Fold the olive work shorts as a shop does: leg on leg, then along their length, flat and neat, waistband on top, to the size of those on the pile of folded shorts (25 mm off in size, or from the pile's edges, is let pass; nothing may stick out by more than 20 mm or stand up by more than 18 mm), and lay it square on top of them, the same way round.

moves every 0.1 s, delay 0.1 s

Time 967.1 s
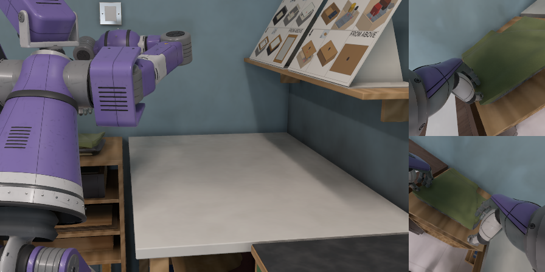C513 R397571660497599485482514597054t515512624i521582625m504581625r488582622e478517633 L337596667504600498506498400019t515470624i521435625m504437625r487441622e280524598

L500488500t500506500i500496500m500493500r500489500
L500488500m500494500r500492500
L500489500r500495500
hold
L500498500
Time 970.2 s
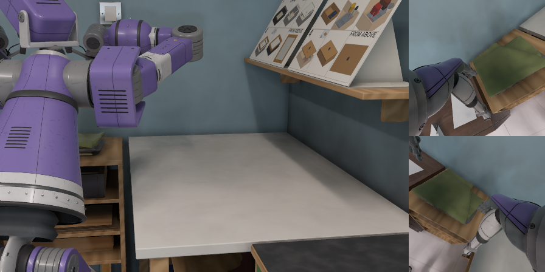C513 R406561656497599485482514597096t515488623i521606624m504606626r488607622e487512627 L341561657502599487513486402096t515512623i521399626m504394626r487393622e282511593

hold
hold
hold
hold
hold
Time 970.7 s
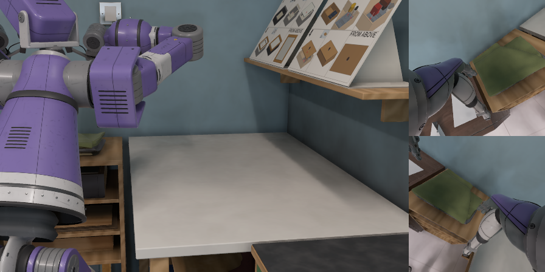C513 R406561656497599485482514597096t515488623i521606624m504606626r488607622e487512627 L341561657502599486513486402096t515512623i521399626m504394626r487393622e282511593

hold
hold
hold
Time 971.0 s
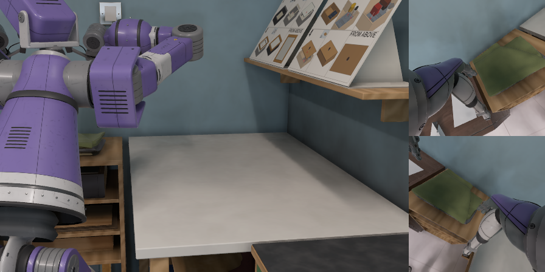C513 R406561656497599485482514597096t515488623i521606624m504606626r488607622e487512627 L341561657502599486513486402096t515512623i521399626m504394626r487393622e282511593

hold
hold
hold
hold
hold
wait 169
done
